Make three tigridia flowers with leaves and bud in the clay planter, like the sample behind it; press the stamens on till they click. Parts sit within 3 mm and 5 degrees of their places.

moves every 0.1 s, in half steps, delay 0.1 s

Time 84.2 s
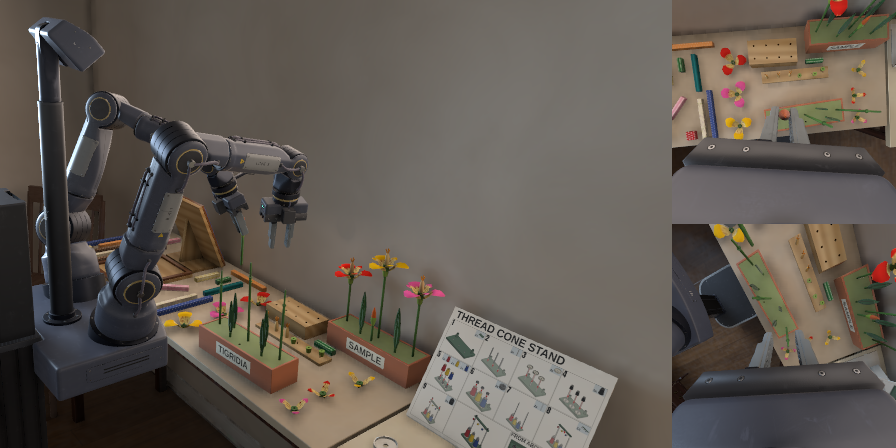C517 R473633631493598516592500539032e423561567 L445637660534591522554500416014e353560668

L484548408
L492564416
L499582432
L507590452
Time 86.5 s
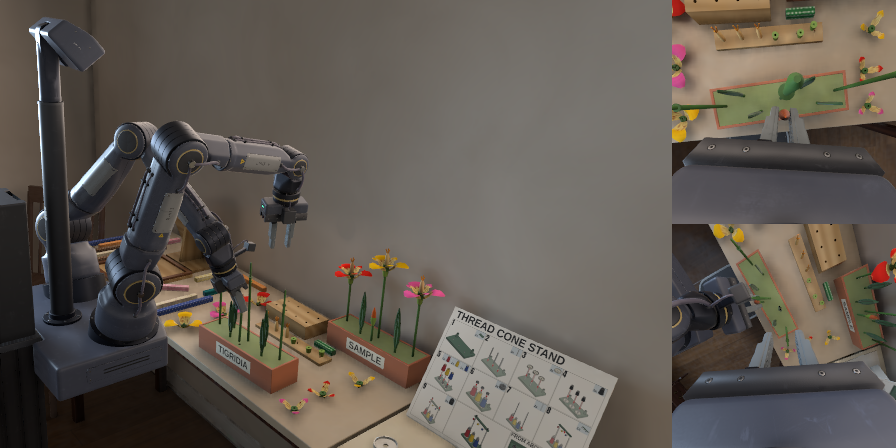C517 R473633631493598516592500539032e423561567 L450683636532592521555500416014e379575645

L498506500
L498508500
L498508500
L498506500
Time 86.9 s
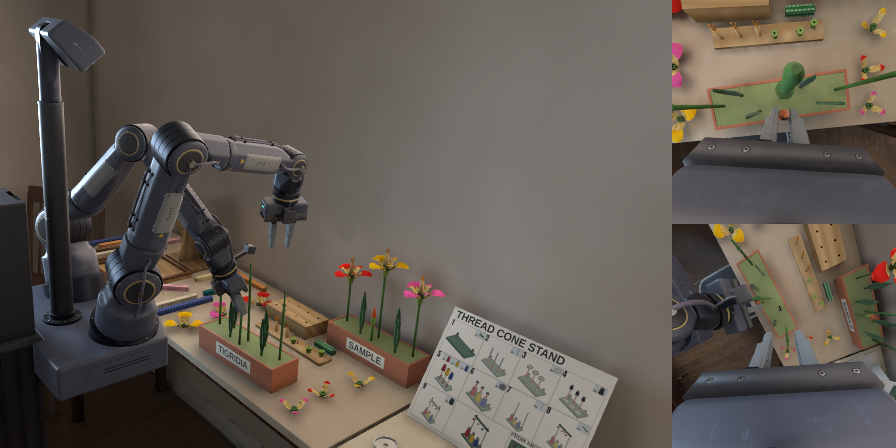C517 R473633631493598516592500539032e423561567 L451684635532592521555500416014e380576645

L496502500
hold
hold
L496516500e512510502
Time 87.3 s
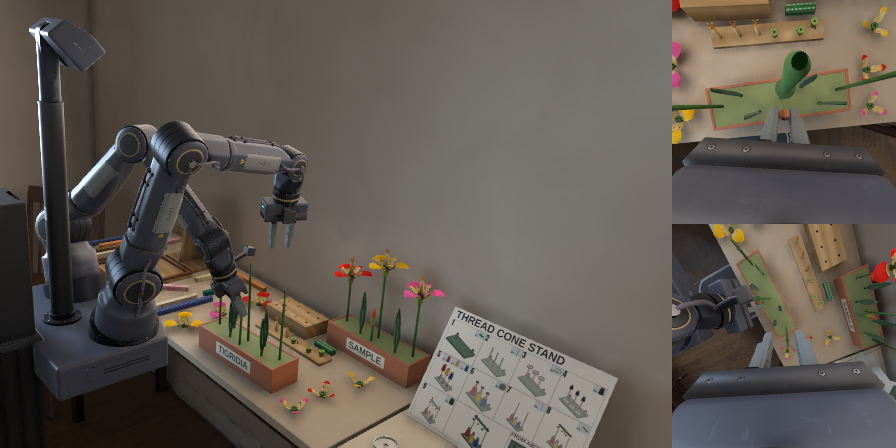C517 R473633631493598516592500539032e423561567 L451685635533592521555500416014e380576644

L496532500
L498534500
L498526500500502500512
L496514500
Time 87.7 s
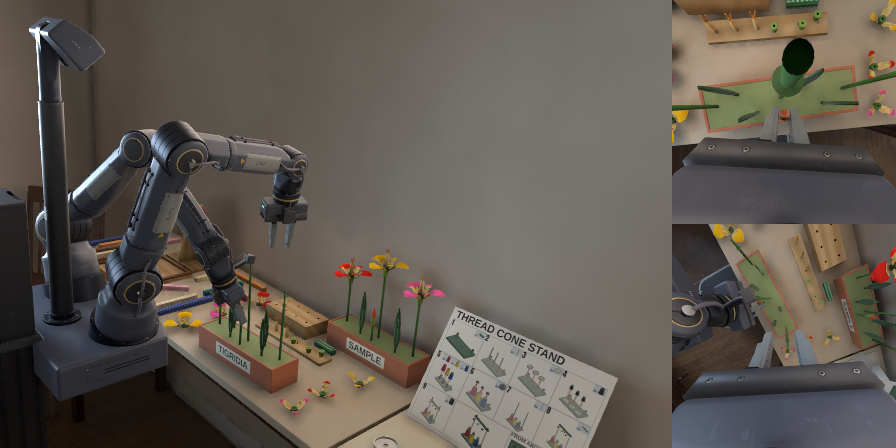C517 R473633631493598516592500539032e423561567 L451692635532592521554500416014e383579643

hold
hold
hold
hold
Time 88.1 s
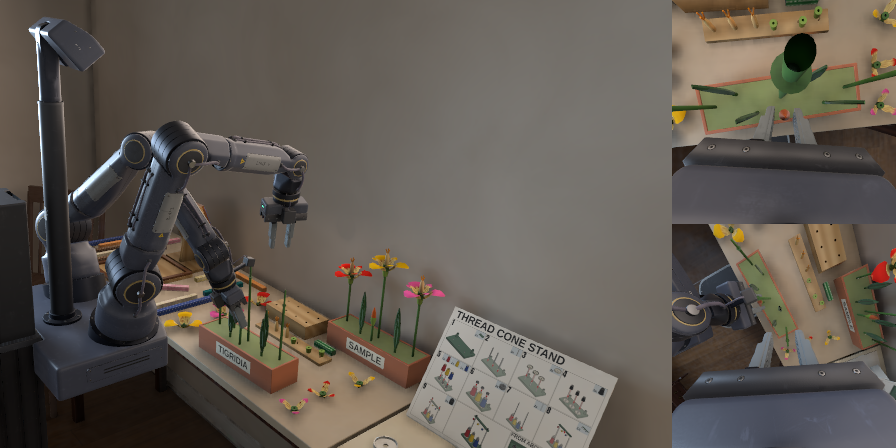C517 R473633631493598516592500539032e423561567 L450693635533592521554500416026e384579642

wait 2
R500516508 L492482496
R502538520498500498500 L486464492
R505564532494500498500 L480448488
R509582542494500498500 L476440489500504500500
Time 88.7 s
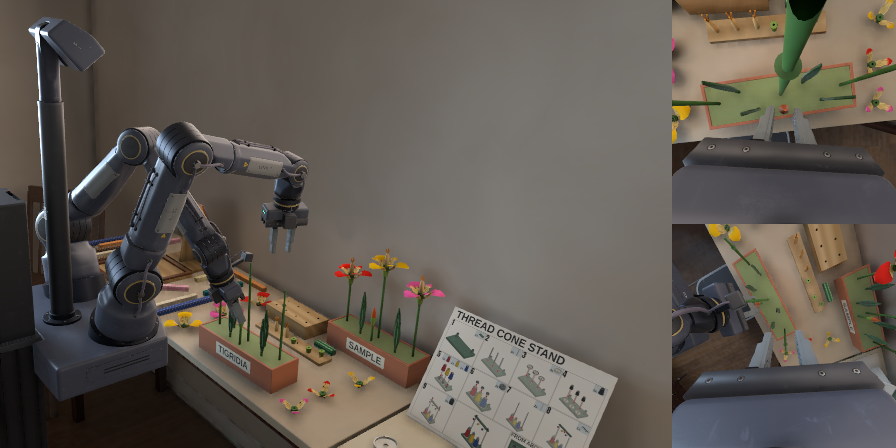C517 R474639633493599515592500539032e425562568 L449688634533592521554500416026e381577643

R513594548494500496500 L466440495498510502500
R513594546496500496500 L454446505496516506530
R511594548496500496500 L436456523496520508500
R511592546494500496500 L423470540496522508500
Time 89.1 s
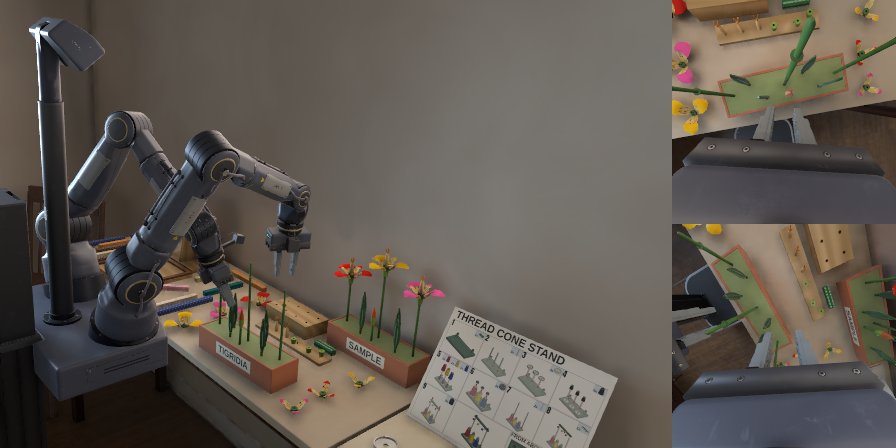C517 R478662645495599510592500539032e440568582 L438675635531594515544500410026e369567653

R511594548494500496500 L417484552496524510500
R513594548496500496500 L417496558496524510500
R513596546496502496500 L417504562496524510500
R511594546494500496500 L419508564498524510500
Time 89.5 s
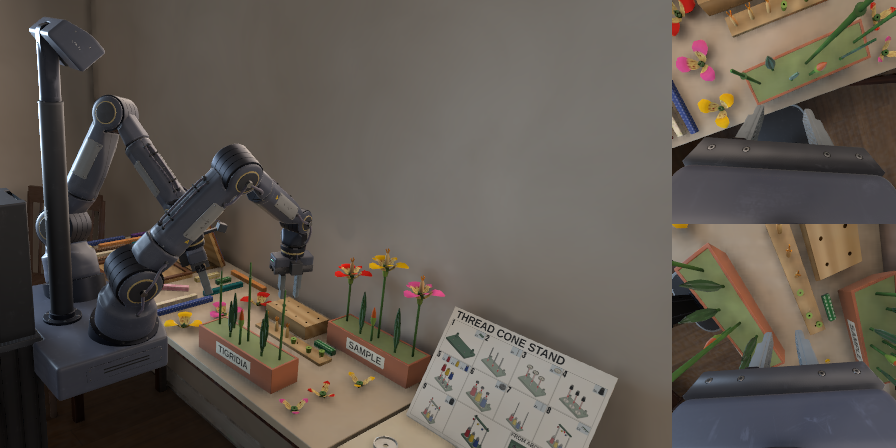C517 R481681654497600506592501539032e449576593 L423673646528596508529500404056e359562665

R513592546494500496500 L421514568498524510500
R513588546496500496500 L423518566498524510500
R511580540496500496500 L425520566498524512500
R507566532 L425520566500524512500
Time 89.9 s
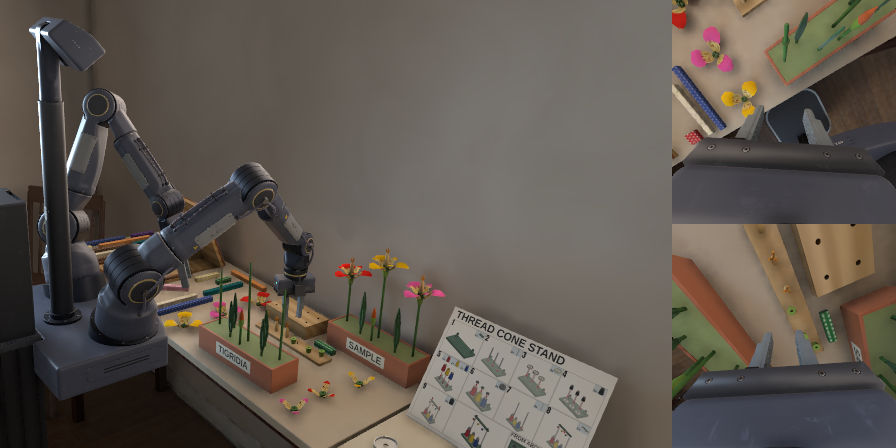C517 R484702664499600502592500539032e457589609 L406676661522598502511500401056e347561678

R505546524498500498500 L423522570500524510500
R502528514 L427520566500524510500
R500512506 L437518555502520510500
L447516545502516508500
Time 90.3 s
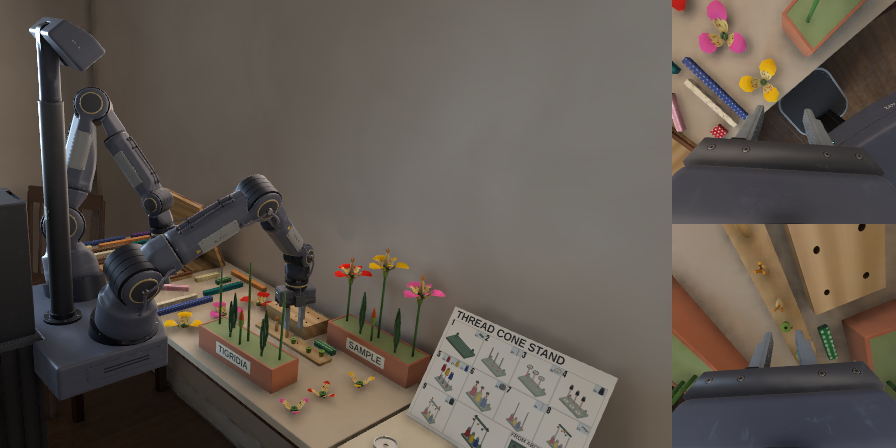C517 R485711669500600500592500539032e459598617 L391681675514599499493499400056e336562688

L463510531502512506500
L476504519500508504500
L488502510
hold
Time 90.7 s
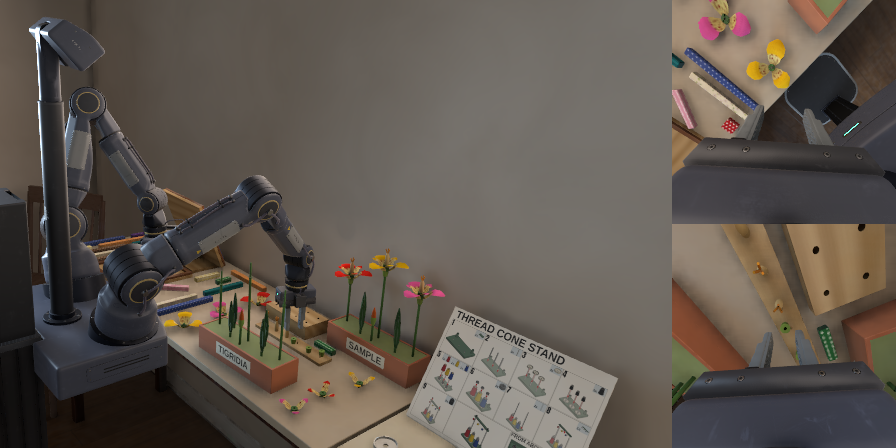C517 R485711669500600500592500539032e459599617 L384683682510599498485499401056e331562691

L500498498502500500500
L500498498
hold
hold
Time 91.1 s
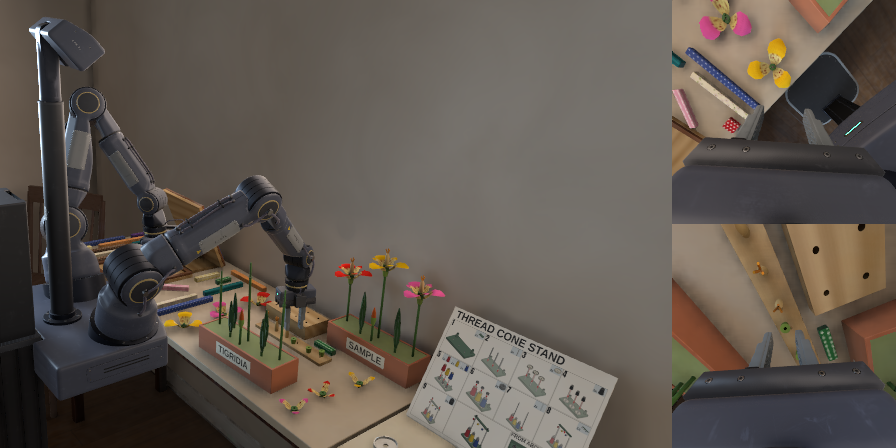C517 R485711669500600500592500539032e459599617 L384683682510599499485500401056e331562690

hold
hold
hold
L500500498
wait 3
R500512498
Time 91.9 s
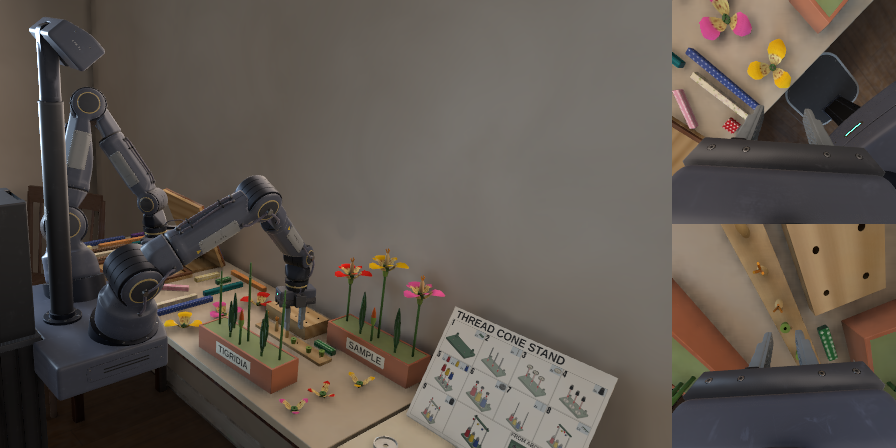C517 R485711669500600500592500539032e459599617 L384683682510599499485500401056e332562691

R502526498
R502536498
R502536498
R500530498498500498500
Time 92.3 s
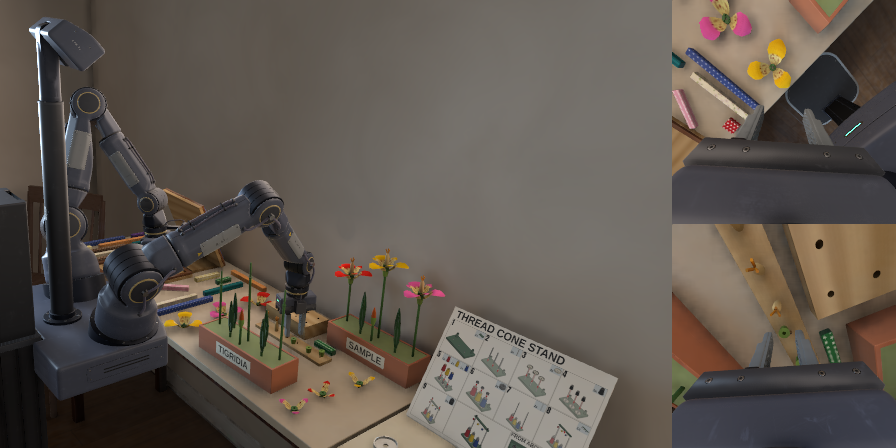C517 R485717669500600500592500539032e460602619 L384683682510599499485500401056e332562691

R500520498
R500508500
hold
hold
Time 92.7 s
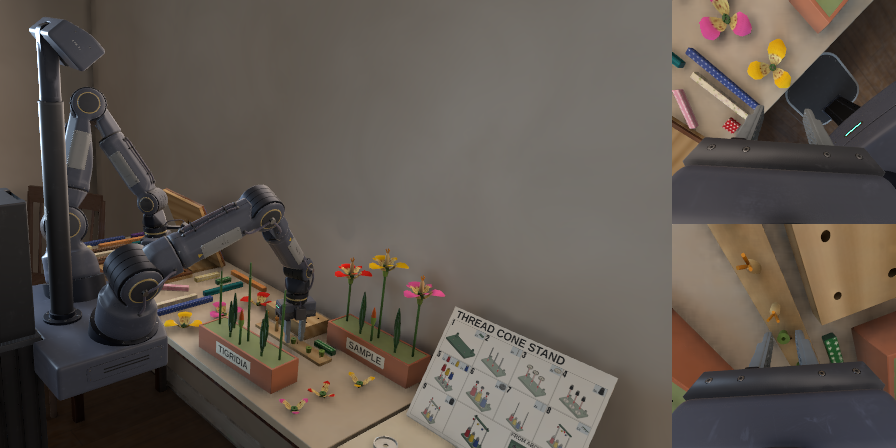C517 R486721669501600499592500539032e461606621 L384683682510599499485500401056e332562691

R498498498500500500481
hold
hold
R498500500
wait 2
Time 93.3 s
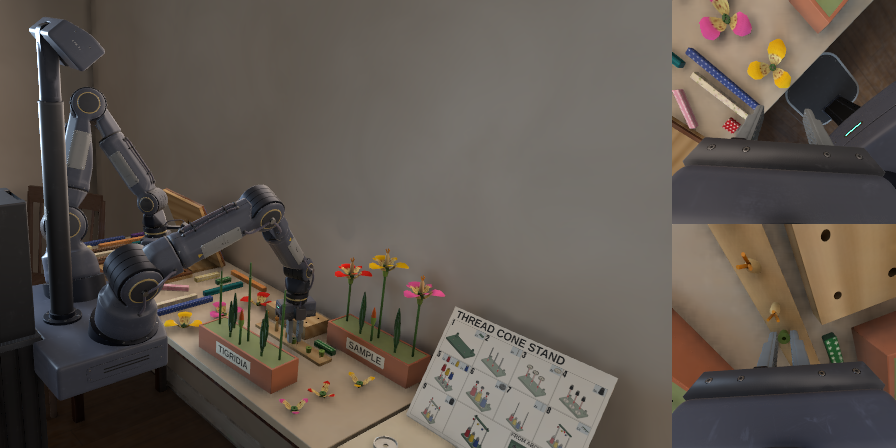C517 R486721669501600499592500539017e461606621 L384683682510599499485500401056e332562691

R498500500500500500495
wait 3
R498500498
hold
hold
R498478498
R496454498500502500500
R488424498502508500500
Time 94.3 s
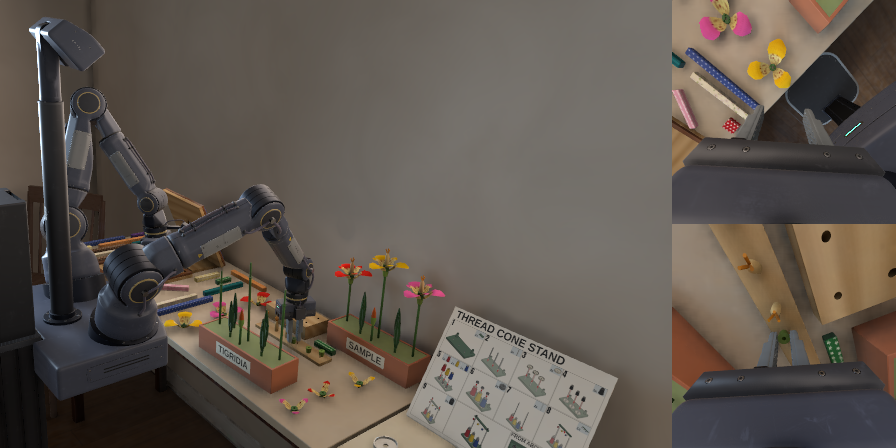C517 R486720669500600499592500539017e461604620 L384683682510599499485500401056e332562691

R478404496500516500500
R466392497500524500500
R454398495500528502500
R446404493500530502500
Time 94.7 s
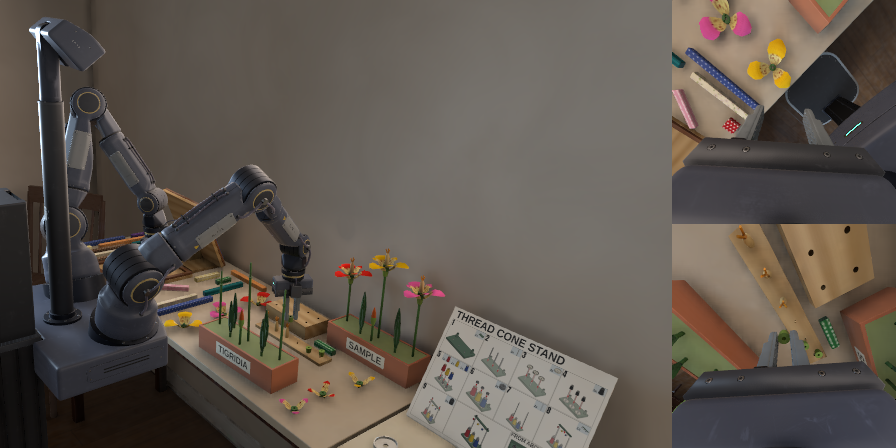C517 R481700668501600500596499528017e454590615 L384683682510599499485500401056e332562691

R440406493498530500500
R434410491498530500500
R430414491500530500500
R424418492500530502500
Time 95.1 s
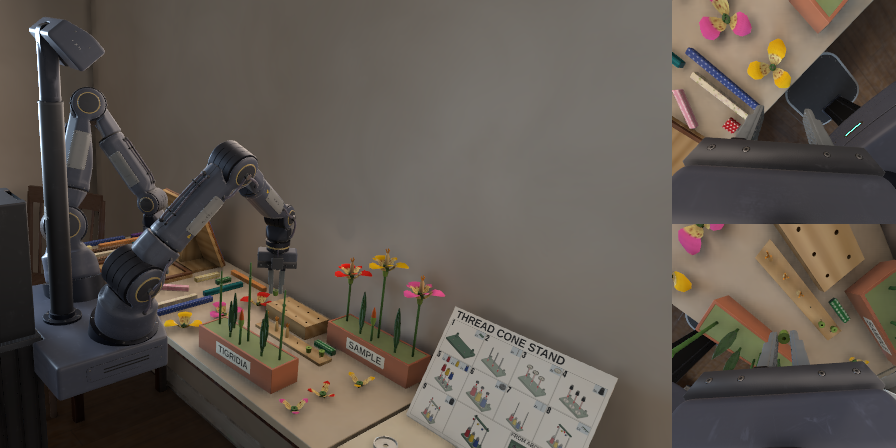C517 R469680667501600500600499506017e443576609 L384683682510599499485500401056e332562691

R418426492500530502500
R408438492500532500500
R402456492500530500500
R410476492498522502500
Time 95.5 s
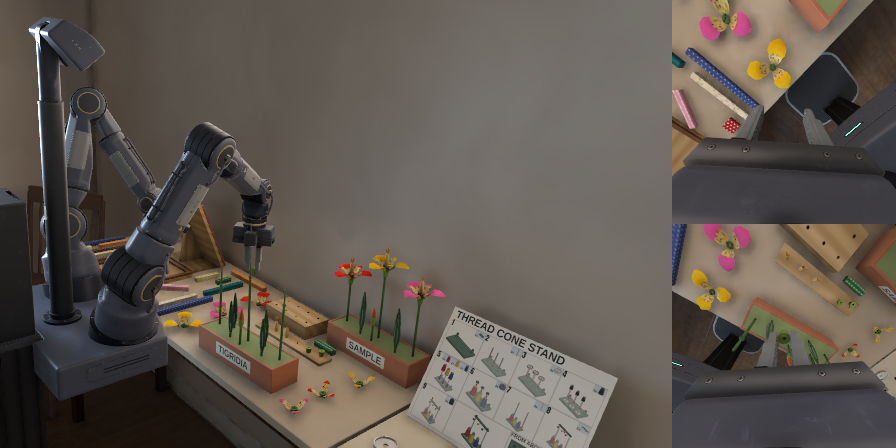C517 R448663665501600500598499479017e428564600 L384683682510599499485500401056e332562691

R422492494498514502500
R444500495500508500500
R464502497
R482500496
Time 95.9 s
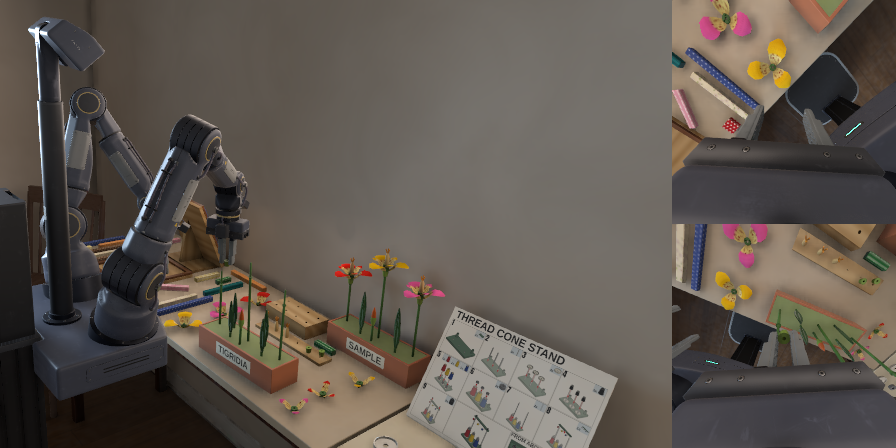C517 R434661664500600499595499470017e424562598 L384683682510599499485500401056e332562691

hold
R498500498
hold
hold
hold
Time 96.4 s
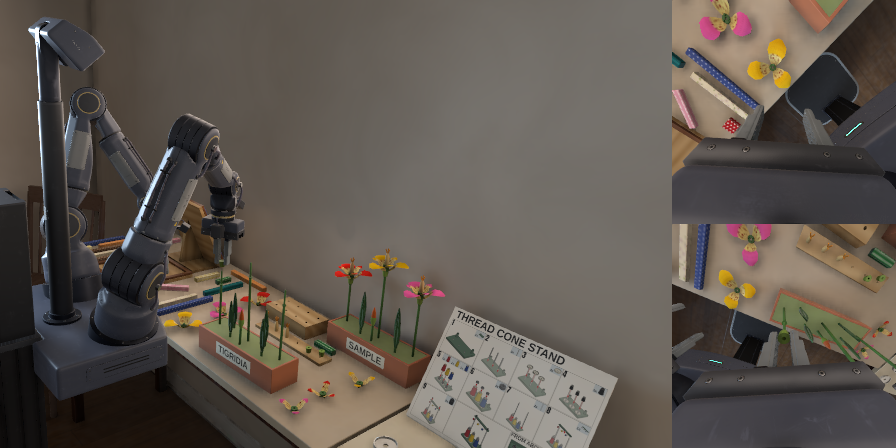C517 R432662664500600499595500470017e424562598 L384683682510599499485500401056e332562691

hold
hold
hold
R500498498
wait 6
R498506494
R498512490
R498512492
R500508496
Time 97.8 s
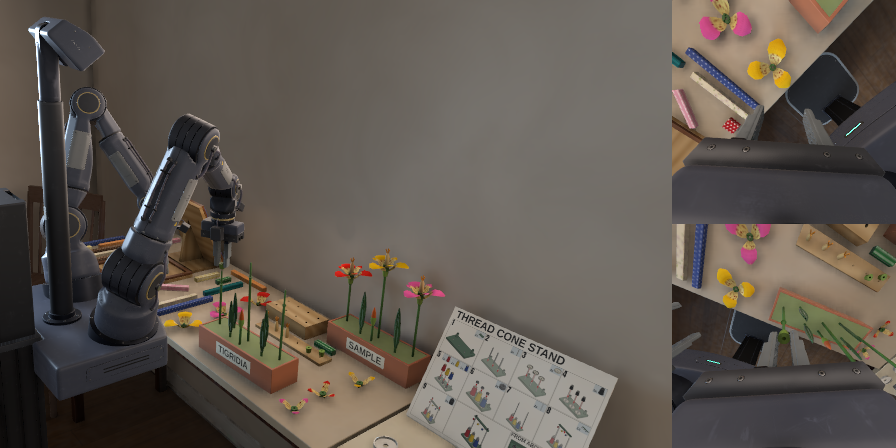C517 R432663663500600499595500470017e424562598 L384683682510599499485500401056e332562691

R500508498
R498510498
R498508498
R500506498
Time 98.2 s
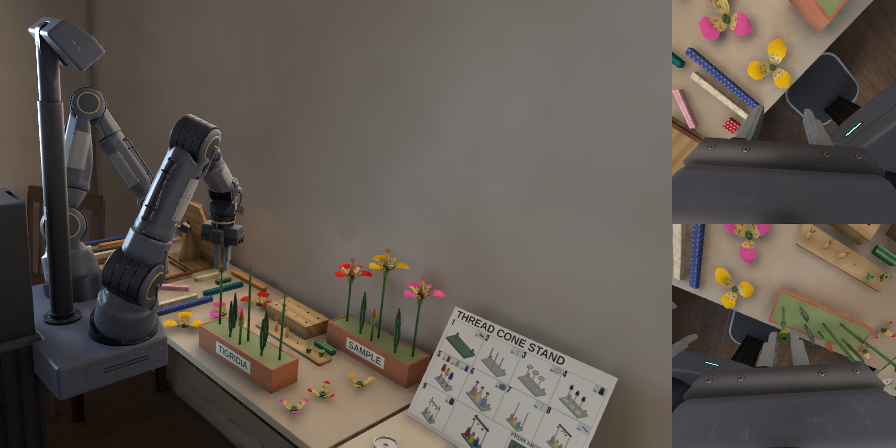C517 R432666663500600499595500470017e424562599 L384683682510599499485500401056e332562691

hold
hold
hold
R498510498
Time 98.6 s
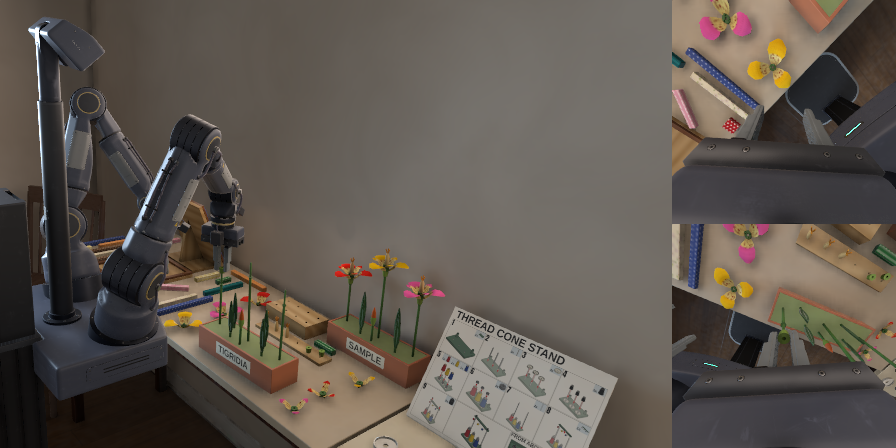C517 R432666663500600499595500470017e425562600 L384683682510599499485500401056e332562691

R496522496500500502500
R498530496
R498532496500498500500
R498528496
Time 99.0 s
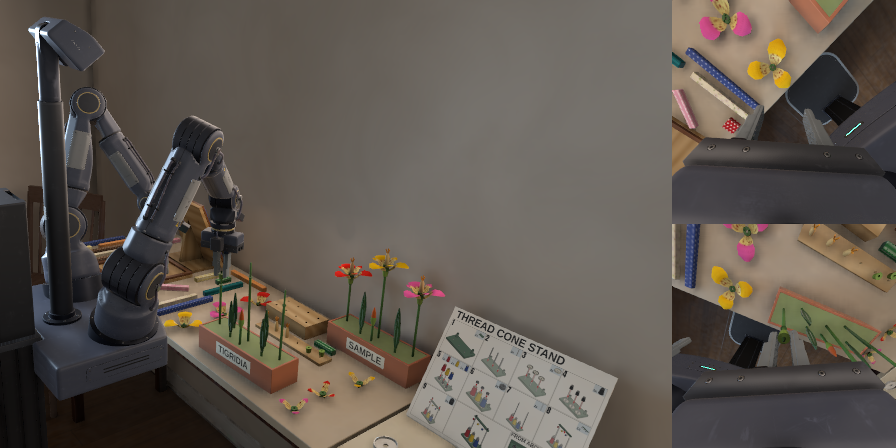C517 R431672663499600499596500471017e426564603 L384683682510599499485500401056e332562691

R498518498500500500512
R498508498
hold
hold
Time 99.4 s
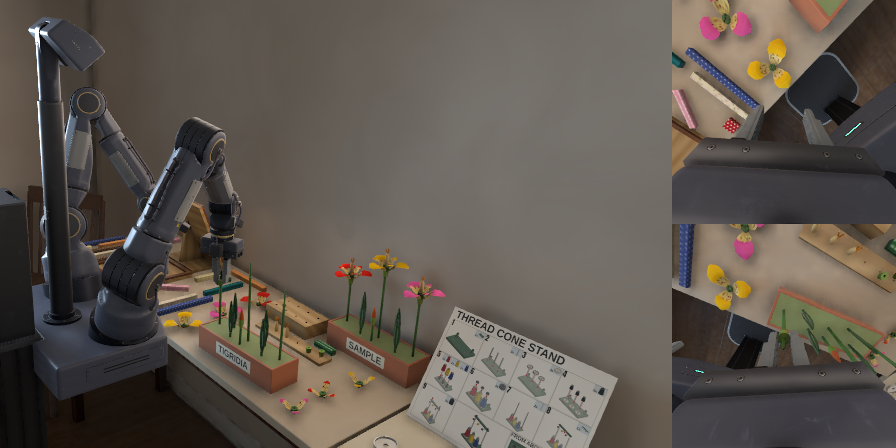C517 R431675662499600499596500471022e426564605 L384683682510599499485500401056e332562691

hold
hold
R500498498
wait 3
R498482498
R498462500
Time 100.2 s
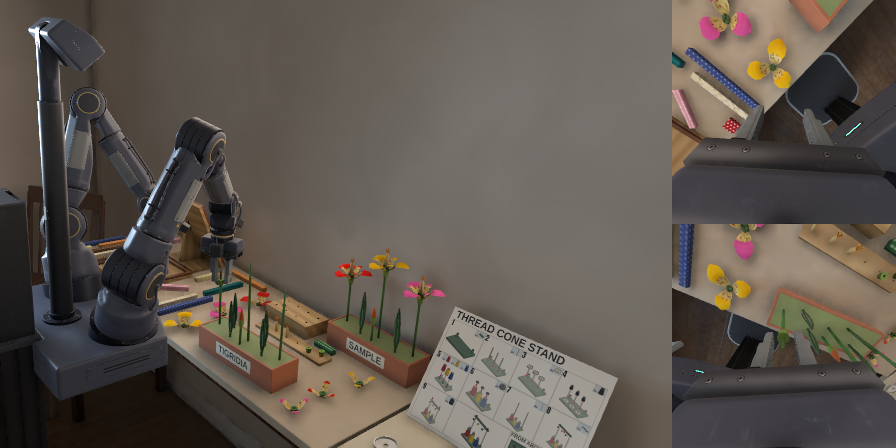C517 R431675662499600499596500471029e426564605 L384683682510599499485500401056e332562691

R500448500500504500500
R506440500500510500503
R526436501500520500500
R548436503500530500500
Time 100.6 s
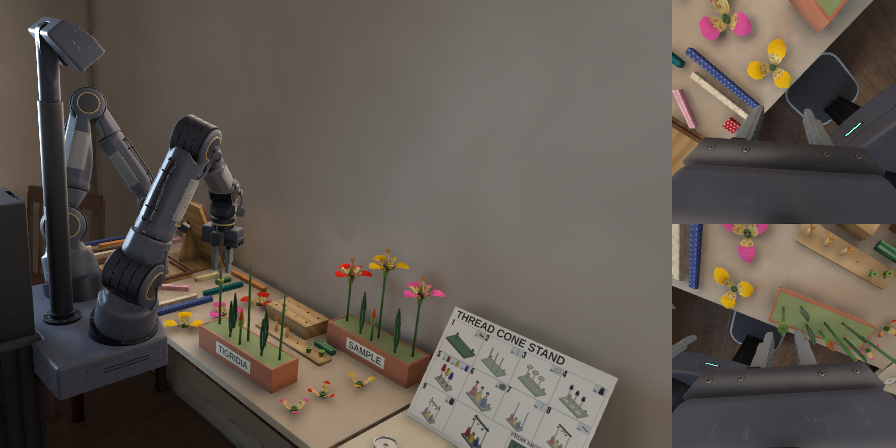C517 R432665663499600499595500467029e424562599 L384683682510599499485500401056e332562691

R568450503500536500500
R578470502500536500500
R586492500500536500500
R584514498500534500500
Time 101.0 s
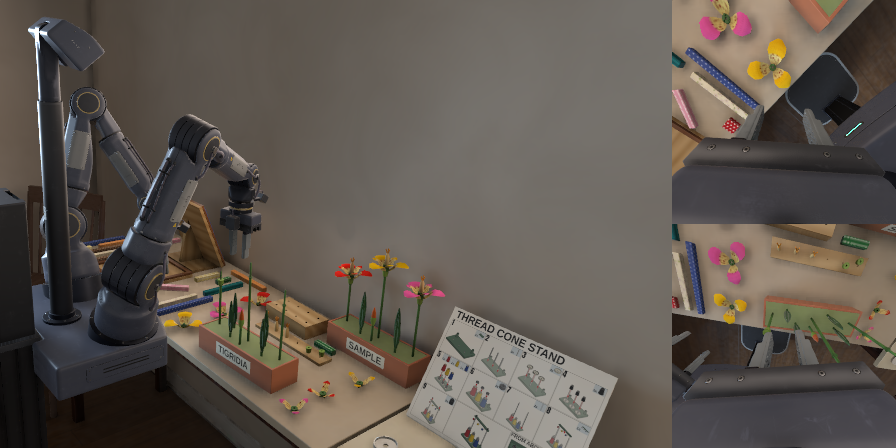C517 R446654664499600499583501445032e425562596 L384683682510599499485500401056e332562691

R580534496500536498500
R574548494500536498500
R564556493500534500500
R560564491502536500500
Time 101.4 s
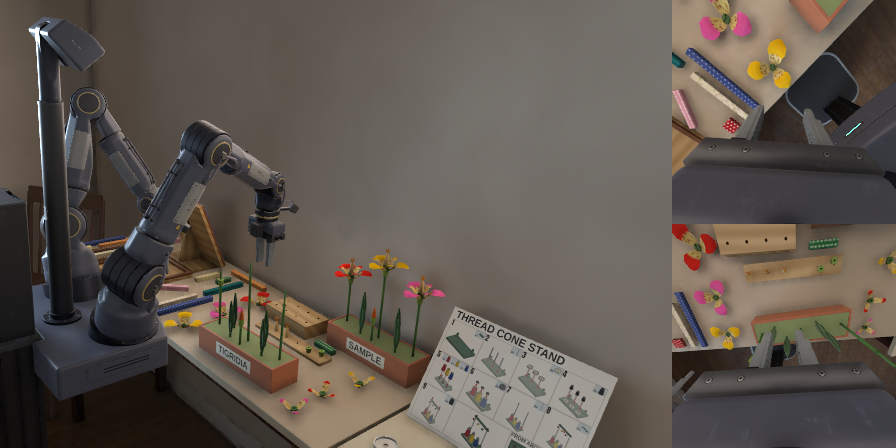C517 R463661663499600499566500425032e431566602 L384683682510599499485500401056e332562691

R556568491502536498500
R552570491500534498500
R550574489500536498500
R546574489500536498500
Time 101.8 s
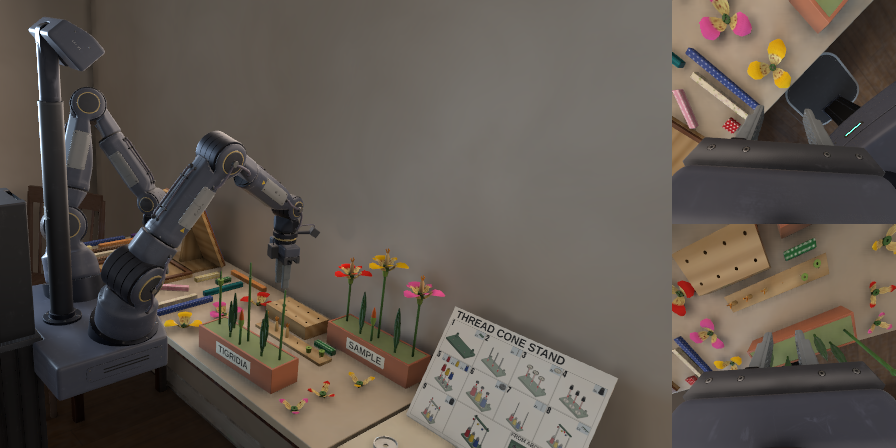C517 R478678661499600500541500409032e440575611 L384683682510599499485500401056e332562691

R546576487500536498500
R544574489502534498500
R544574489502534500500
R542574489500536500500
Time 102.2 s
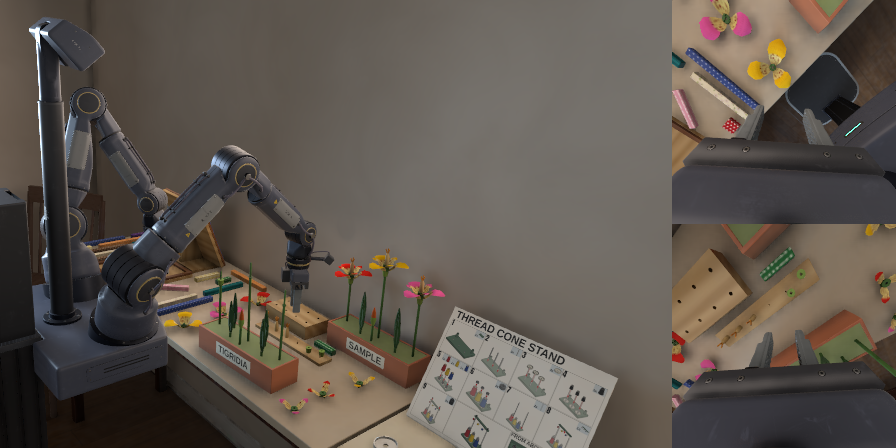C517 R486693659500600500518500402032e446582616 L384683682510599499485500401056e332562691

R538568489500532498500
R532558491500526498500
R522540494502518498500
R514524494502512500500
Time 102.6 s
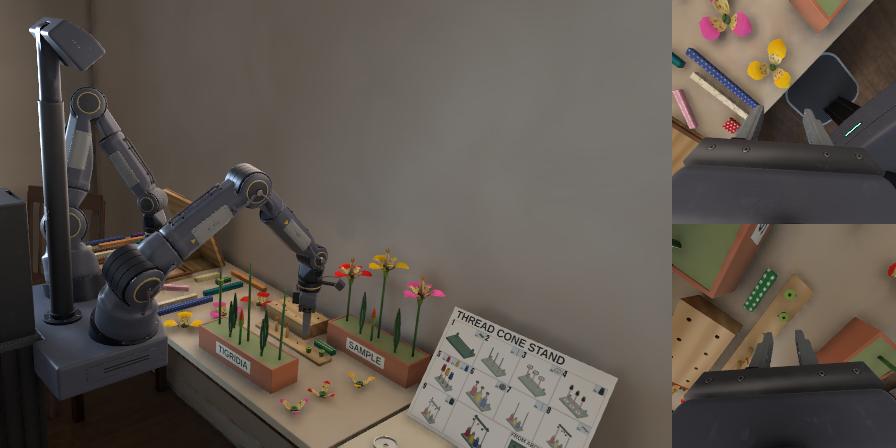C517 R495708657500600500494500400032e453593622 L384683682510599499485500401056e332562691

R506510496500506500500
R500502500
hold
hold
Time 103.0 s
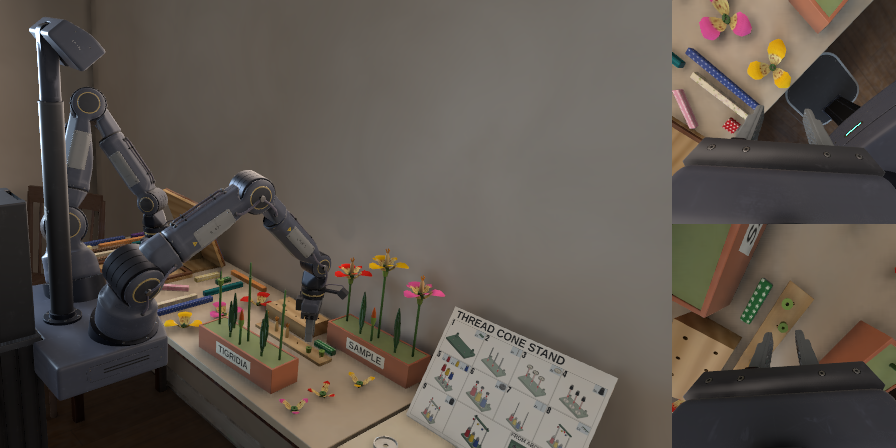C517 R497711656500600500488500401032e454596622 L384683682510599499485500401056e332562691

hold
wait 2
R498510498
R498524500
R498536500
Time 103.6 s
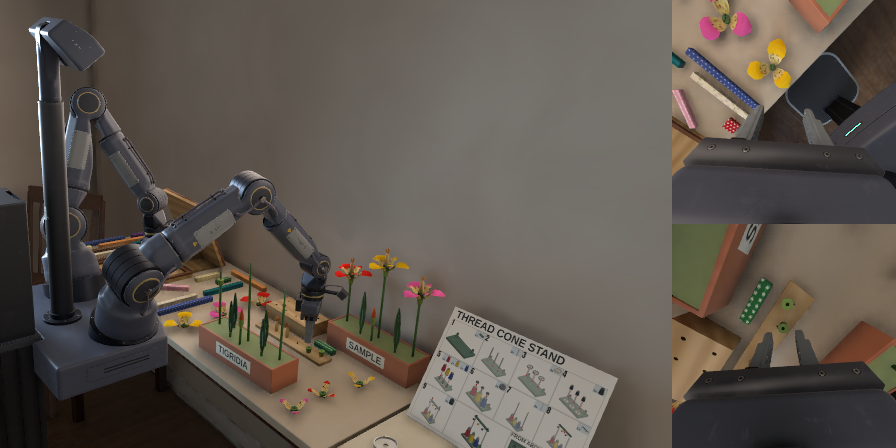C517 R497714657500600500488500401032e455598623 L384683682510599499485500401056e332562691

R500536500
R498530498
R498520500500502498500
hold
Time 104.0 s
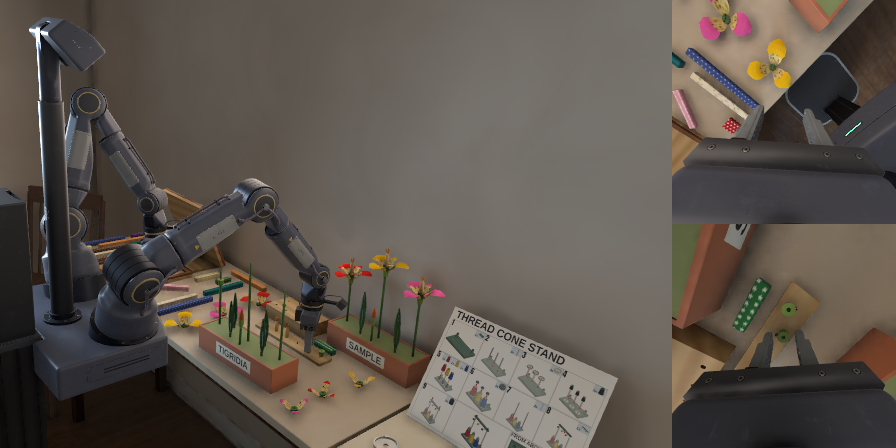C517 R497721657500600500488500401032e457602625 L384683682510599499485500401056e332562691

hold
R500498498
R500498498502500500481
hold
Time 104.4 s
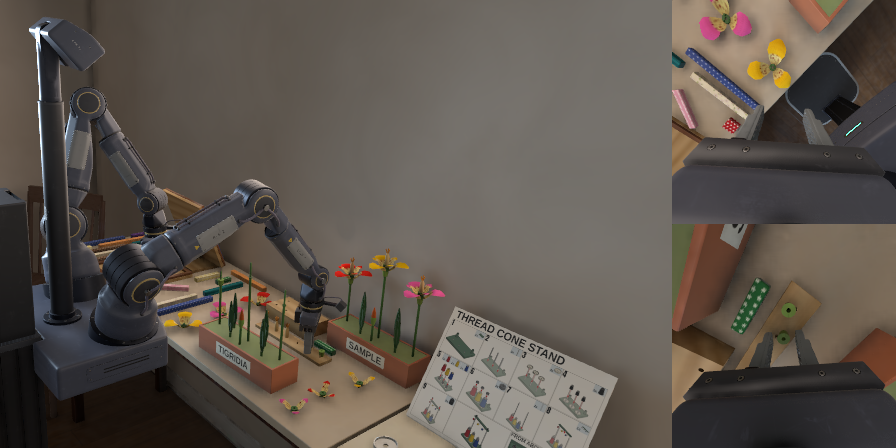C517 R497721657500600500487500401032e457603625 L384683682510599499485500401056e332562691

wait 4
R498498500500500500496
hold
hold
hold
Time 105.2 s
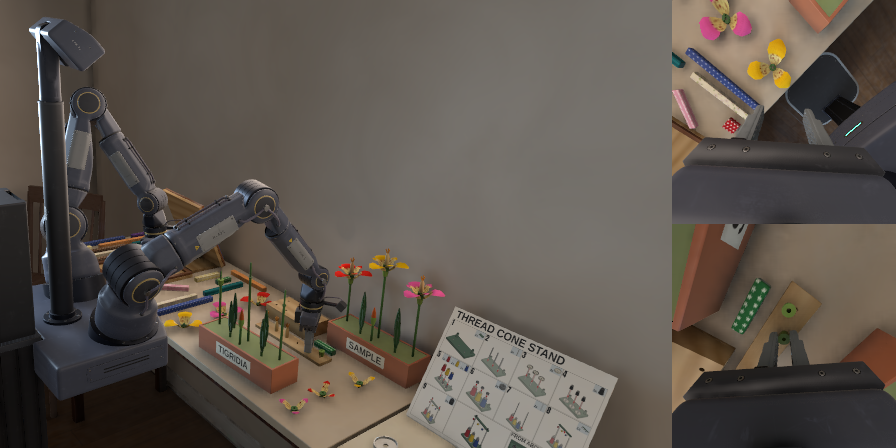C517 R497721657500600501487501401016e457603625 L384683682510599499485500401056e332562691

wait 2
R498478498
R498454494500498500500
R500424484500494500500
R499406474498492500500
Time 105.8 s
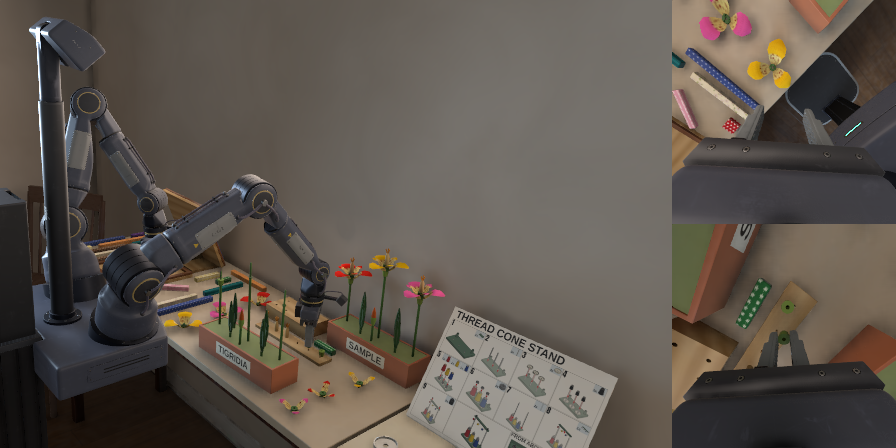C517 R497715656500600501489501401016e456599624 L384683682510599499485500401056e332562691

R499398468498488500500
R499396462500486500500
R499396460500486500500
R499396456500486500500
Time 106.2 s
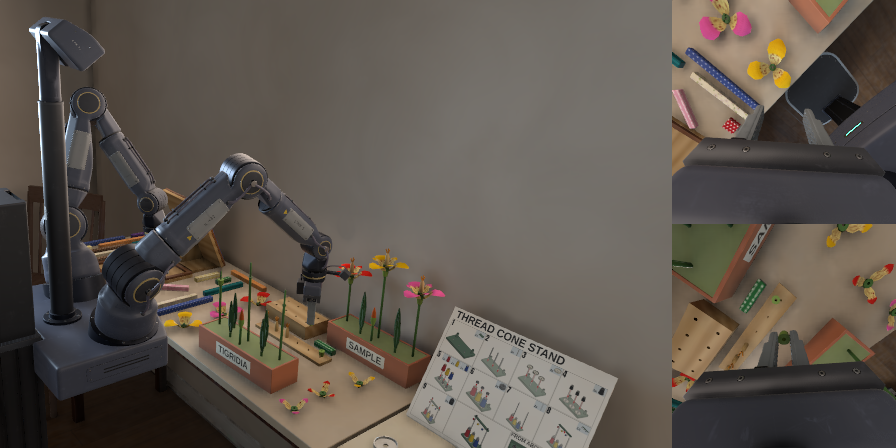C517 R497692649501600501498501400016e450585614 L384683682510599499485500401056e332562691

R495400454498486502500
R493398452498486500500
R485404448500486500500
R475406441500486500500
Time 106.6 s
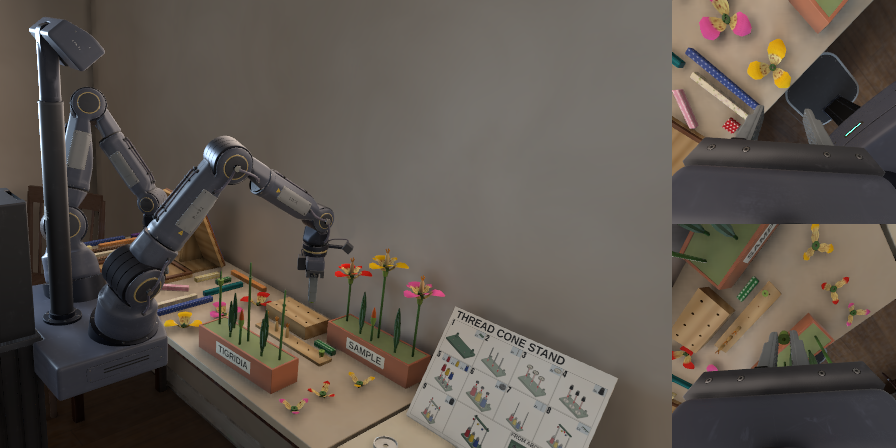C517 R496670639501600500508500400016e443573601 L384683682510599499485500401056e332562691

R463422437498488500500
R451436435498488502500
R445456439498488502500
R443476447500490500500
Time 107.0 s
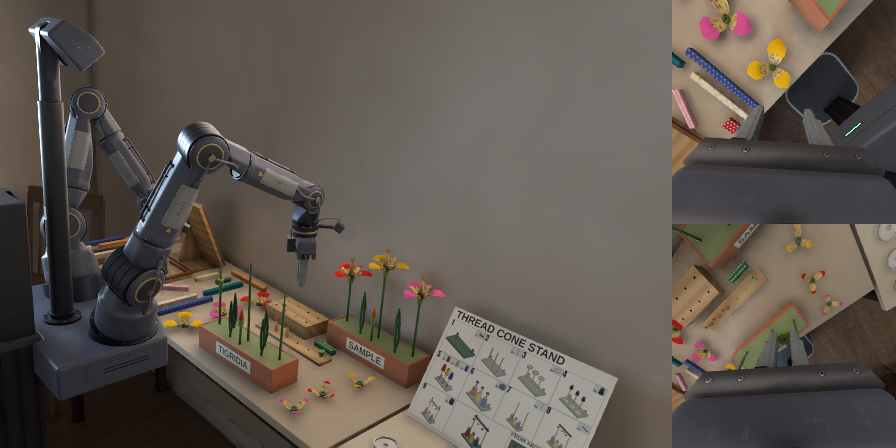C517 R486654623500600500519500402016e429562581 L384683682510599499485500401056e332562691

R455492463500492500500
R469498477
R486500490
hold
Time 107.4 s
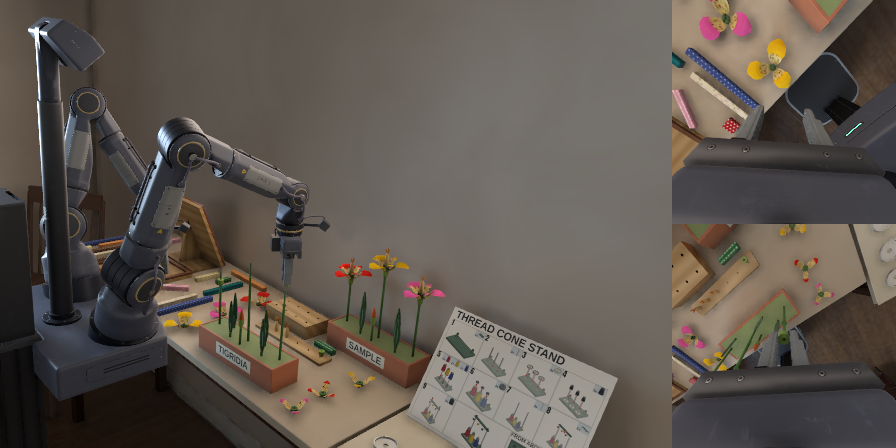C517 R479653618500600500523500403016e424560575 L384683682510599499485500401056e332562691

hold
hold
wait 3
R496504500
R494510500
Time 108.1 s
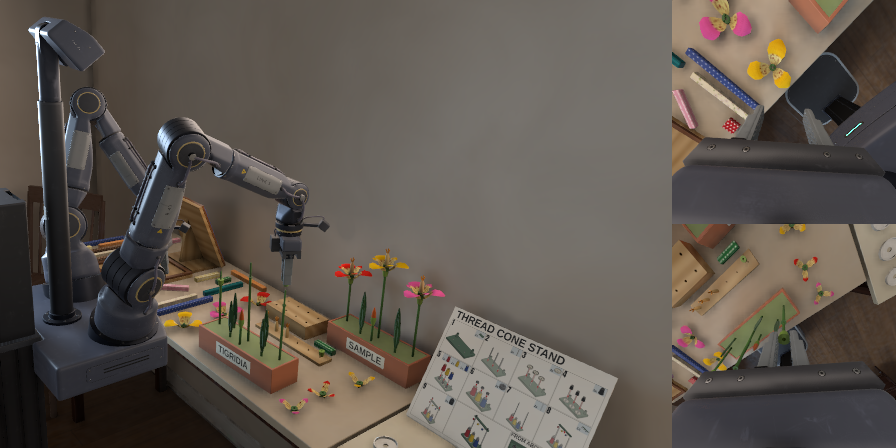C517 R480653618500600500522500403016e424560574 L384683682510599499485500401056e332562691

R496512498
R498510498
R498508498
R498508500
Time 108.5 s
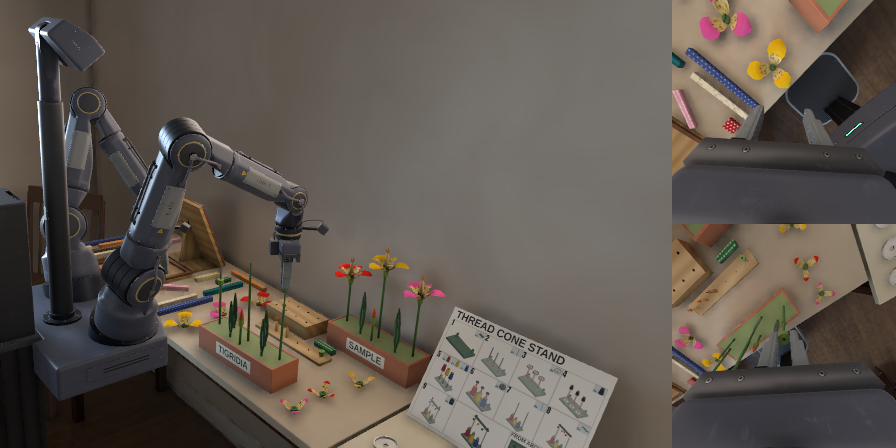C517 R479656618500600500522500403016e424560575 L384683682510599499485500401056e332562691

R498508500
R498506500
R498502498
hold
